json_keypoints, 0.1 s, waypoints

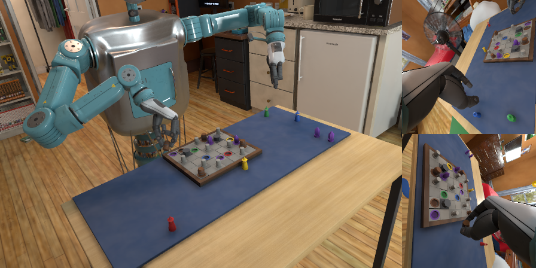R 476 -133 878, 23 -27 -93, 75 66 -1, 5, tips 15 34 124, 16 63 126, 6 44 67. L 502 310 948, 1 0 -100, -81 59 -1, 14, tips 15 -26 124, 16 -68 126, 6 -43 74. Base. Camera 1234 -482 1341, -74 47 -48, 58 81 -11
{"right": {"points": [447.8, -100.6, 990.0, 466.5, -141.7, 878.1, 485.0, -125.2, 877.9], "thumb": [14.9, 33.7, 124.3], "index": [15.7, 63.0, 125.6], "middle": [6.2, 44.0, 66.5]}, "left": {"points": [500.9, 310.1, 1067.9, 487.8, 320.2, 947.8, 515.5, 299.9, 948.0], "thumb": [14.9, -26.2, 124.2], "index": [15.5, -67.7, 125.8], "middle": [6.1, -43.4, 74.1]}, "base": [0.0, 0.0, 0.000]}

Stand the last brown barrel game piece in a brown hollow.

{"right": {"points": [469.6, -106.9, 998.3, 460.4, -113.7, 878.4, 473.5, -98.7, 878.2], "thumb": [16.1, 39.7, 122.9], "index": [16.5, 56.5, 124.4], "middle": [6.1, 44.0, 66.4]}, "left": {"points": [501.3, 310.0, 1068.4, 487.5, 320.4, 948.4, 515.9, 299.4, 948.5], "thumb": [14.9, -26.4, 124.2], "index": [14.5, -67.6, 125.8], "middle": [6.7, -43.7, 72.6]}, "base": [-0.3, 0.6, 0.001]}
